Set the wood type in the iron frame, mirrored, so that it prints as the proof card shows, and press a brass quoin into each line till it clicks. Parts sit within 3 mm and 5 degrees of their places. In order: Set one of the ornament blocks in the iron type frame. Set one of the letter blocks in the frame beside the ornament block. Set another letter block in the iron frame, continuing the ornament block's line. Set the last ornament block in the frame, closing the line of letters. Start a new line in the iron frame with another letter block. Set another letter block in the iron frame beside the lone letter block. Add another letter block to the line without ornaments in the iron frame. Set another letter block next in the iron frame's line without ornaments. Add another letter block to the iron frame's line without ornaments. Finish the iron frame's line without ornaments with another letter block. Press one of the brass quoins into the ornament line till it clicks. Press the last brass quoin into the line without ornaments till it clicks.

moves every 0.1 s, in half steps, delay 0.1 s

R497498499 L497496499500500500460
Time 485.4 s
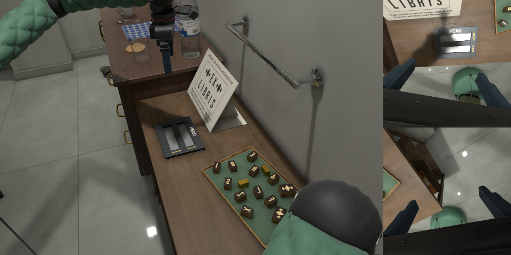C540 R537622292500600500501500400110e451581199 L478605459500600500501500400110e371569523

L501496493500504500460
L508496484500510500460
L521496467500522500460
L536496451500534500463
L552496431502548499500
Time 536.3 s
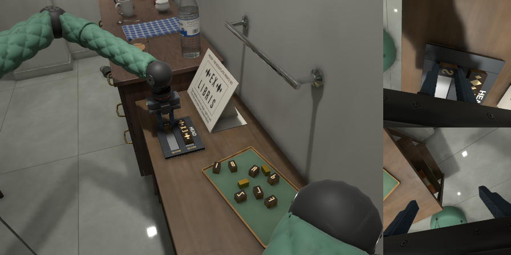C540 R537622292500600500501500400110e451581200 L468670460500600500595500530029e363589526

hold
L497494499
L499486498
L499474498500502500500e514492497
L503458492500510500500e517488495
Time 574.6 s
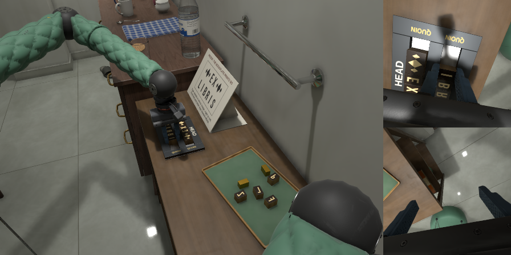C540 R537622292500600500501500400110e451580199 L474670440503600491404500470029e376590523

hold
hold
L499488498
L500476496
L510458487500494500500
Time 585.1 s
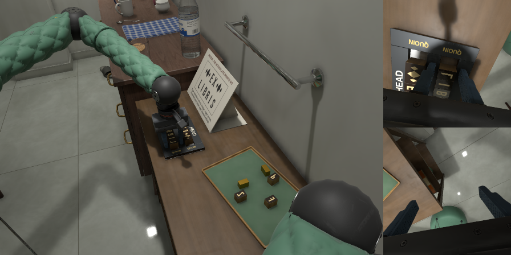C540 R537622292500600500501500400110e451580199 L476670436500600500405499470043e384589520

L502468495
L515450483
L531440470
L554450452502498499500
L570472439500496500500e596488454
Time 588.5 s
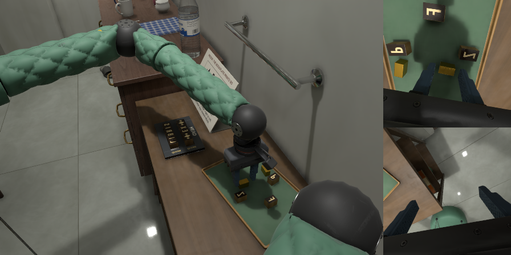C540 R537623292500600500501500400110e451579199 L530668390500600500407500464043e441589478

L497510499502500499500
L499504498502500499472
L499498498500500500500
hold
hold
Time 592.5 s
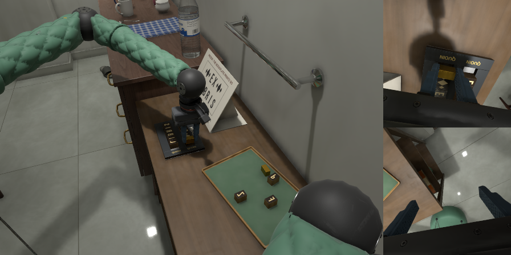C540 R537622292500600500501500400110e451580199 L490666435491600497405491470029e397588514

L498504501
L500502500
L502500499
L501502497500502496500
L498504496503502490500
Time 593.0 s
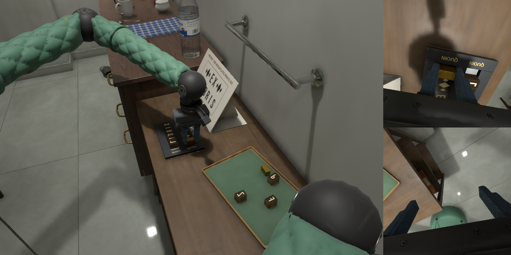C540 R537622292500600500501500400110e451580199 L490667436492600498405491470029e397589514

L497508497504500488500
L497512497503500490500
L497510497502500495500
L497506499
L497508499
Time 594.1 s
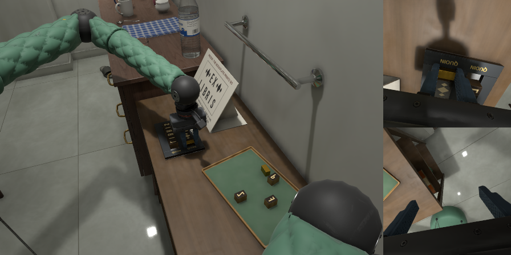C540 R537622292500600500501500400110e451580200 L490670435500600500404500470029e395590515

L497494499
L497492499
hold
hold
hold
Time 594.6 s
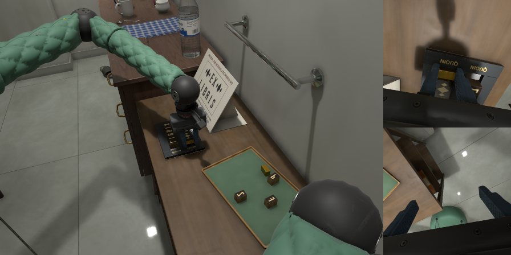C540 R537623292500600500501500400110e451580199 L490670435500600500404500470029e395589515

hold
L497492499500500500510
L497492499500500500508
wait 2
L499488498
L501476497
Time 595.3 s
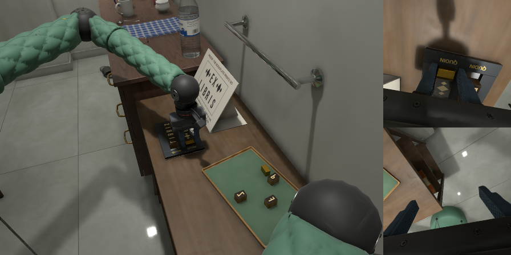C540 R537622292500600500501500400110e451580199 L490669435500600500404500470037e395589515

L510458494500510500500
L524442486503522501500
L542444472504540500497e562480466
L565462458507560501500e584484452
L582482453508572499500e595490442
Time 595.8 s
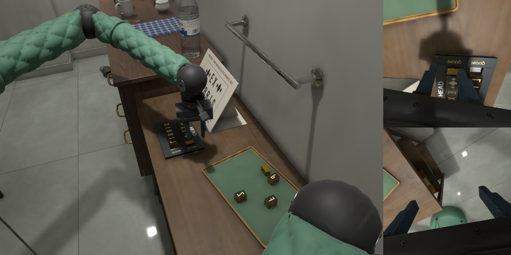C540 R537622292500600500501500400110e451580199 L497658431500600502400500493035e400586513

L593494447510582498500e600498433
L596496445511586495500e598496427
L599498442510588492500e593496425
L600496439507588491500
L602494439507584491500
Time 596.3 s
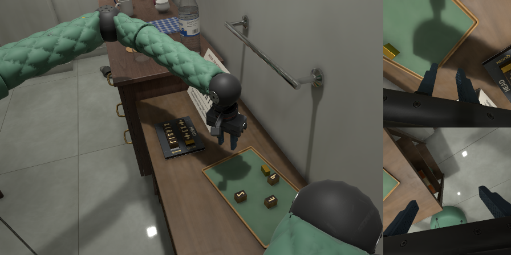C540 R537623292500600500501500400110e451580199 L523658417506599508424500565034e423583497

L594496444505572491500
L583496449503558492500
L564502461502540495500e552512442
L543510474500520496500e536510457
L524514486499508498500
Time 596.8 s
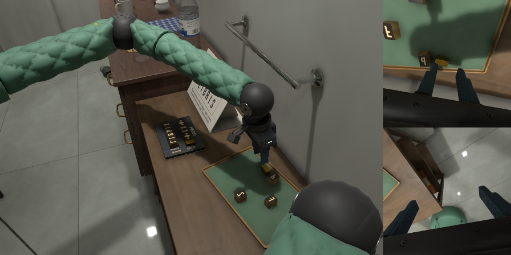C540 R537622292500600500501500400110e451580199 L545658404515599506468499595034e439584481

L508518494499502498500
L500514500
hold
hold
hold
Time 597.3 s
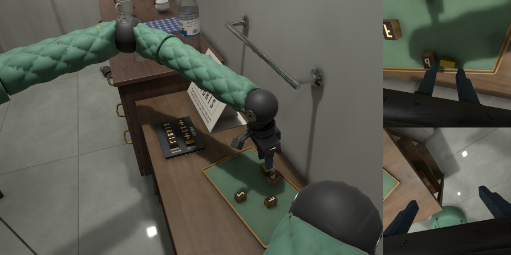C540 R537622292500600500501500400110e451580199 L548662402516599505470500595034e441585478

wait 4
L496500502
L496504502
L496508500
L497512499
L497518499
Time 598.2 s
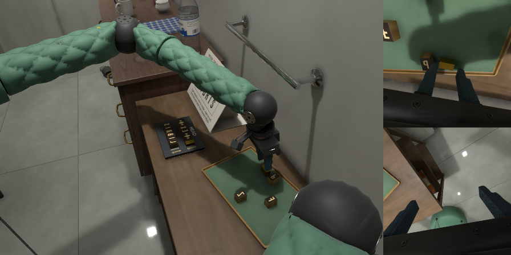C540 R537622292500600500501500400110e451580199 L547664403516599505470500595034e441586479

L498520501
L498518501
L497514499
L497510499
L497504499500502500481
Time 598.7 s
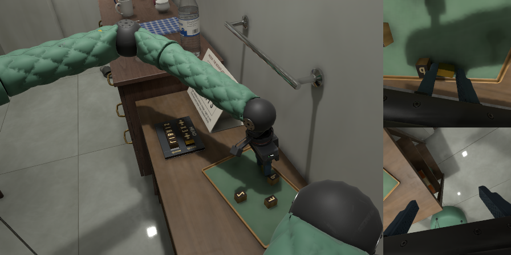C540 R537623292500600500501500400110e451580199 L547669403516599505470500595034e441589479

hold
hold
hold
hold
hold
L497482499
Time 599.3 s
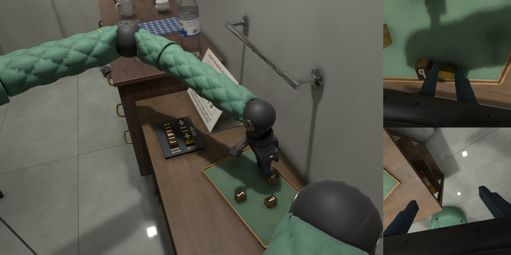C540 R537622292500600500501500400110e451580199 L547670403516599505471500596029e441589479

L496464500500496500500
Re507508512 L481440508500486500500e499478503
L461432516500474500500e488468513
L433442527501454502500
L407466536500434504500
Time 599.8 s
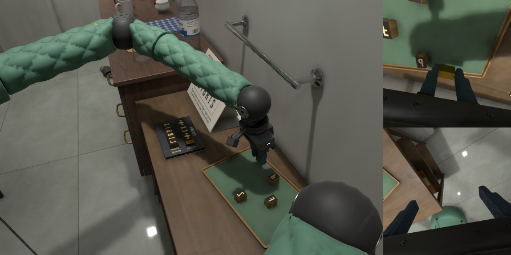C540 R537623292500600500501500400110e451580199 L542658405515599507457500590029e438584482

L385488545500418506500
L375496549500410506500e446500552
L372498551500408506500e443502551
L367496550503408507500e441504550
L368498548504412509500e438512549
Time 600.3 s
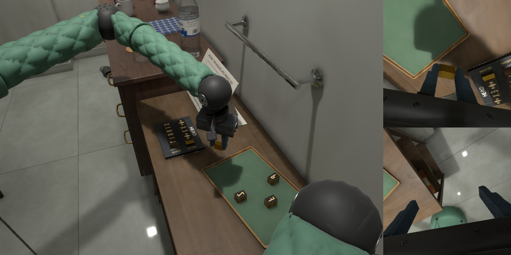C540 R537622292500600500501500400110e451579199 L510656418503599514406498534029e422582498

L370498547504416509500e432510550
L383500542503430507500e434512544
L403502533503450507500e443512536
L434514523502470506500e467512520
L461530511e488516507
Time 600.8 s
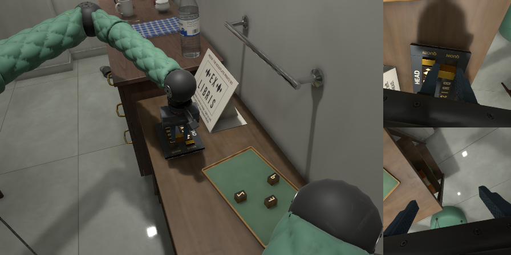C540 R537622292500600500501500400110e451579199 L480656429488598514404492473029e402583511

L481532506501496502500e502514499
L494522500
L499508498
hold
hold
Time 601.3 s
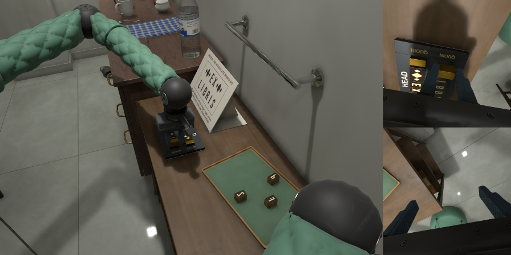C540 R537622292500600500501500400110e451579199 L477663430486598514405491470029e399586513

L497496499
hold
L499500498
L499506498
L498510501
L497512503500502500500
L497510503
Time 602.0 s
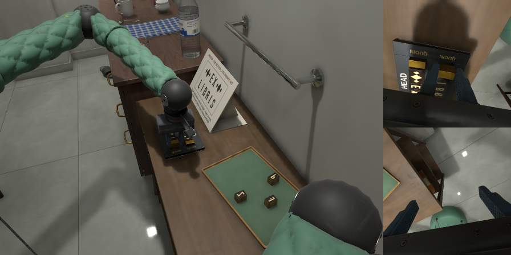C540 R537622292500600500501500400110e451579199 L477665430486598514405491470029e399586513

L498508501
L500504500
L502502499
L502502499501500497500
L499502498503500492500
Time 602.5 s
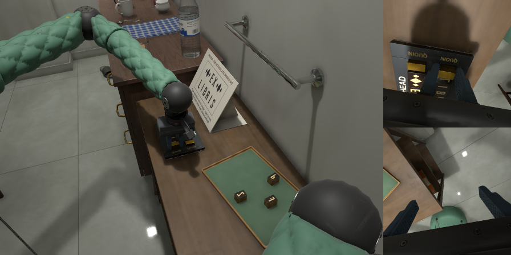C540 R537622292500600500501500400110e451579199 L477668431486598514405491471029e399587513

L499504498504500490500
L497506497504500488500
L497508497503500490500
L497508499
L497510499
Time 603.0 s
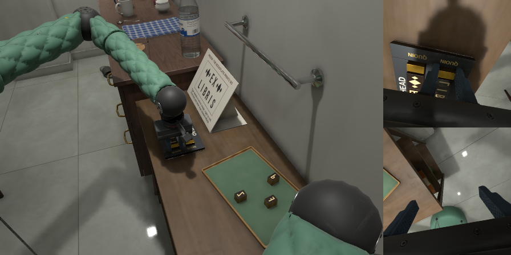C540 R537622292500600500501500400110e451579199 L477670431495598517404500471029e398588514

L497516499
L497518499
hold
hold
hold
hold
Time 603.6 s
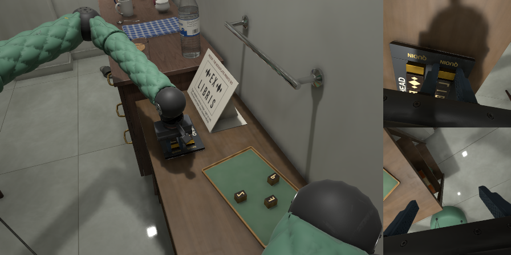C540 R537623292500600500501500400110e451579200 L477670431495598517404500471029e398588514

L497506499
L497498499
L497496499
L499492498
hold
hold
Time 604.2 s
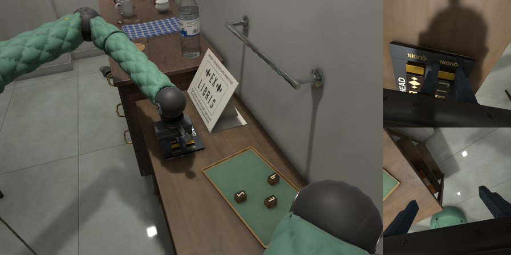C540 R537623292500600500501500400110e451579199 L477670431495598517404500471029e398589514

hold
hold
L499492498500500500513
hold
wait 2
L497498499
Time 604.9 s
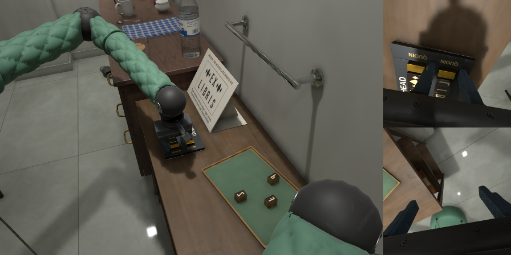C540 R537622292500600500501500400110e451579199 L477669431495598517404500471042e398588514

hold
L497492499
L497480499
Re506508510 L495460504499500498500e498486501
L489440515495500498500e480480508
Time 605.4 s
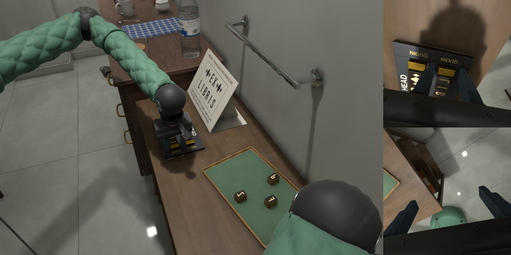C540 R537622292500600500501500400110e451579199 L477667431495598517404500471042e398588514

L481424534490500497500
L472420553485500495500
L465418566482500494534
L465422566481500495500
L473426554486500497540
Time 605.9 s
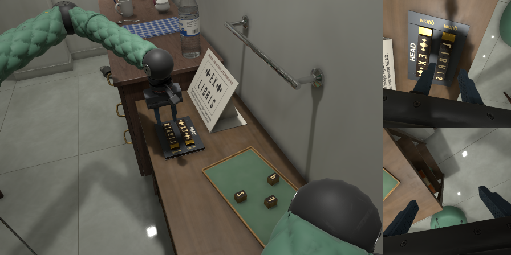C540 R537622292500600500501500400110e451579199 L471647444499600504404500471048e378584522

L482438535495500498540
L491458519500500500530
hold
L498494501
hold
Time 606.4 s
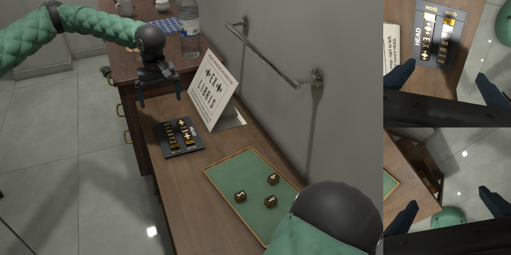C540 R537623292500600500501500400110e451580199 L468636451500600500404500471110e365584526

hold
hold
hold
hold
hold
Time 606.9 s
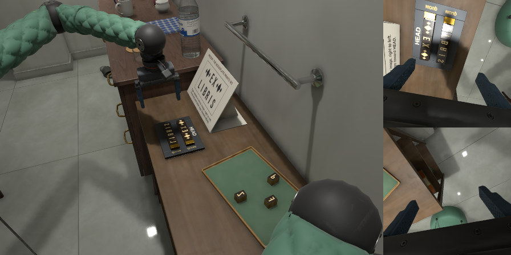C540 R537622292500600500501500400110e451580199 L468636451500600500404500471110e365584526

hold
hold
hold
hold
hold
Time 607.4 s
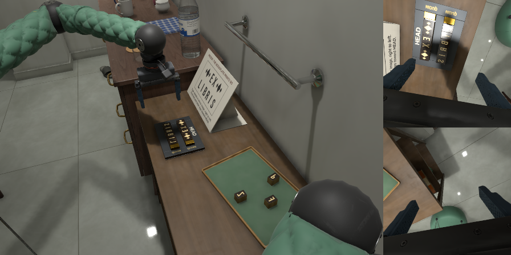C540 R537622292500600500501500400110e451580199 L468636451500600500404500471110e365584526

done
